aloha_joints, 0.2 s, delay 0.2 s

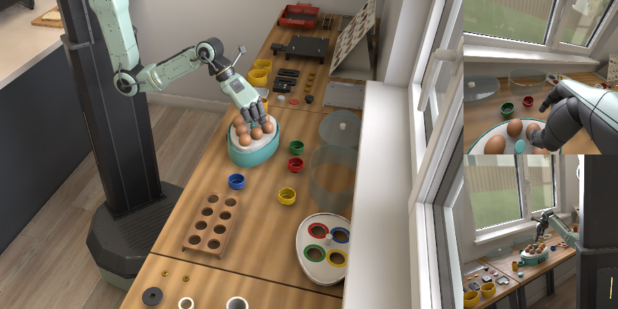R joints -37 -2 125 -11 -83 44, 477 286 161, 3 34 -94, 100 -6 1, 28, tips 20 24 148, 20 89 150, 8 52 87, -13 48 78. Torso joints 728. Base. Camera 1420 -423 957, -65 42 -63, 55 83 -1
[-0.640, -0.030, 2.180, -0.188, -1.447, 0.774, 0.24, 0.020, 0.024, 0.148, 0.020, 0.089, 0.150, 0.008, 0.052, 0.087, -0.013, 0.048, 0.078, 0.728, 0.000, 0.000, 0.000]

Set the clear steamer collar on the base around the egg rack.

[-0.640, -0.029, 2.179, -0.189, -1.447, 0.774, 0.41, 0.019, 0.009, 0.150, 0.021, 0.107, 0.152, 0.007, 0.057, 0.113, -0.013, 0.048, 0.079, 0.728, 0.000, 0.000, 0.000]
